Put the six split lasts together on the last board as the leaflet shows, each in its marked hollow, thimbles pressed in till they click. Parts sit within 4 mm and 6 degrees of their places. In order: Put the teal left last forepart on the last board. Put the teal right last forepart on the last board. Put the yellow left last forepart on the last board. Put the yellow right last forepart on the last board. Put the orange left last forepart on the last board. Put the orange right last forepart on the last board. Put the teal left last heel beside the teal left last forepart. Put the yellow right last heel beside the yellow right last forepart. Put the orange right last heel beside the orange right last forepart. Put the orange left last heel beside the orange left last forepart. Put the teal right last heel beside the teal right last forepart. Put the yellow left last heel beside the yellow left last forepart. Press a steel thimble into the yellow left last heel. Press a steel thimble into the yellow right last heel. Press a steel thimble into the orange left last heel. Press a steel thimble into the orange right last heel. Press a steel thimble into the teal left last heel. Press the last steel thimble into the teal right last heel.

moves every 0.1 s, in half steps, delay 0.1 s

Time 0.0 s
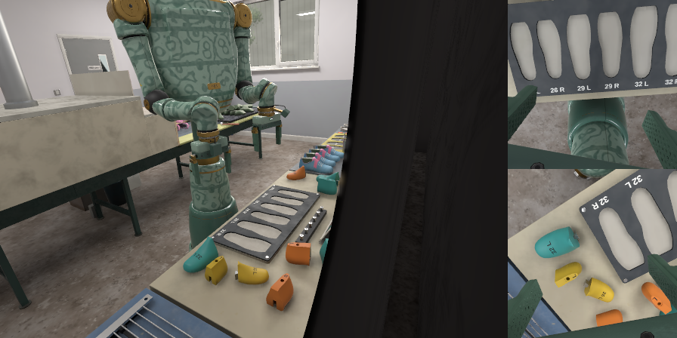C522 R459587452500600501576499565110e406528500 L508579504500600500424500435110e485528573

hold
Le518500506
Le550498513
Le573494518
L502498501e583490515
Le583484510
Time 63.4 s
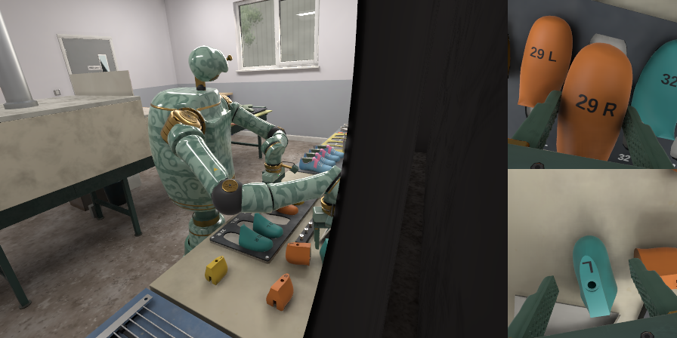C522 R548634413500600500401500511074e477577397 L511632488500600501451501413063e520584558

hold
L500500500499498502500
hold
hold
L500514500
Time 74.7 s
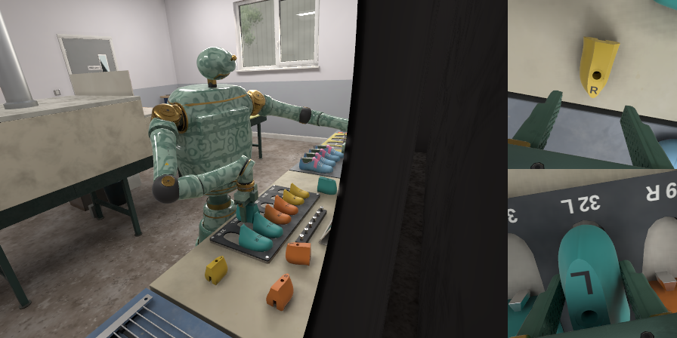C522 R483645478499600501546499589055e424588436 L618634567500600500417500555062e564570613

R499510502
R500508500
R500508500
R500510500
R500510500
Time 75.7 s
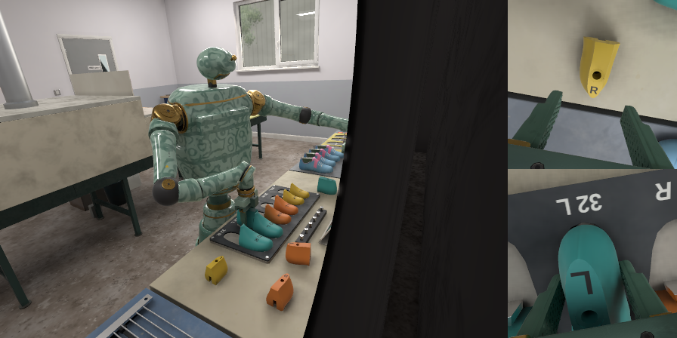C522 R483651478499600502546499589055e423591438 L618634567500600500417500555062e564570613

R500508500
R499506502
R500498500
hold
hold
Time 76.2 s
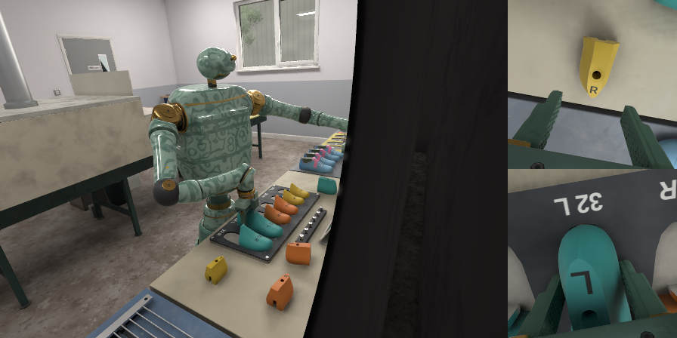C522 R483652478499600501546499589055e423591438 L618634567500600500417500555062e564570613

hold
R499498502
hold
R499500502500500500510
L495510494
L488526486
L482546477
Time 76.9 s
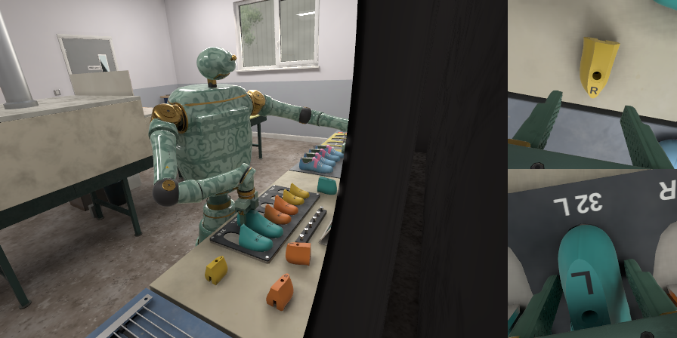C522 R483652478499600501546499589065e422591438 L617636566500600500417500555062e563571613

R500498500 L481560472
R499482502 L485566477
R495462504 L490562486
R484440516 L493546495
R472424529 L496530499500502500492
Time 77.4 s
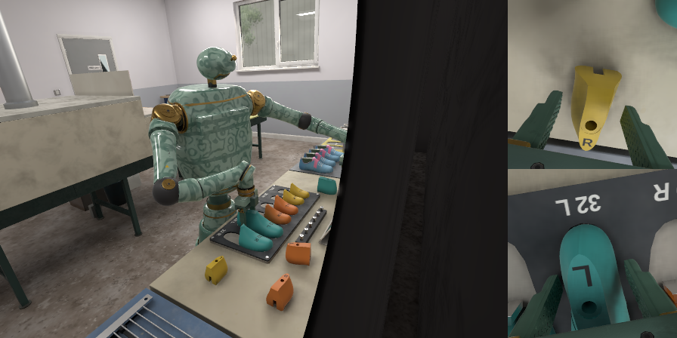C522 R482647479500600501546499589065e423588436 L614651561499600501417499555062e562579607

R462426537497500500500 L500514500
R457436540 L500506500498500499480
R463452535
R475468524500500500500
R486484512
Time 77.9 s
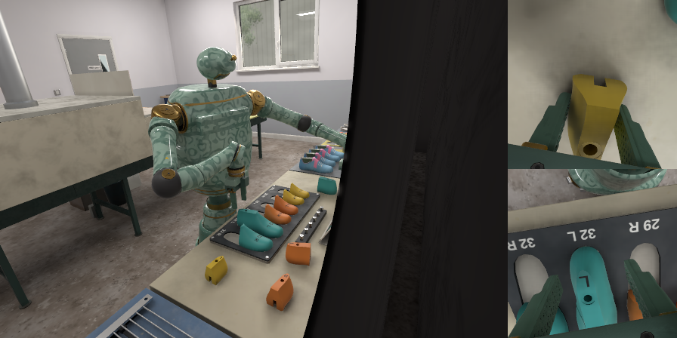C522 R473631488500600500546500589065e427579432 L614654561500600500417500555045e562580607

hold
R499500502
hold
hold
hold
L499478502
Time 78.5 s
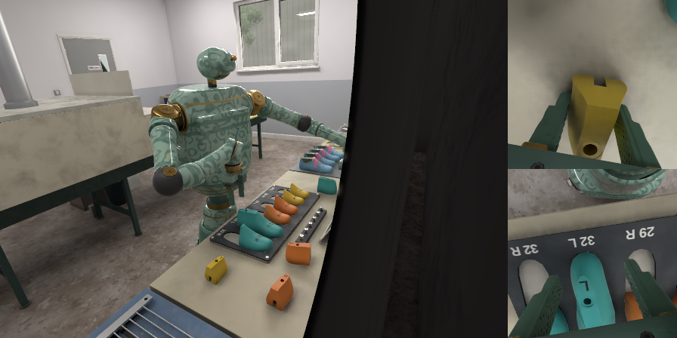C522 R472630489500600500546500589065e427579432 L614654561500600500417500555045e562580607

L499454502
L500426500
L500410500
L500406500
L500414500
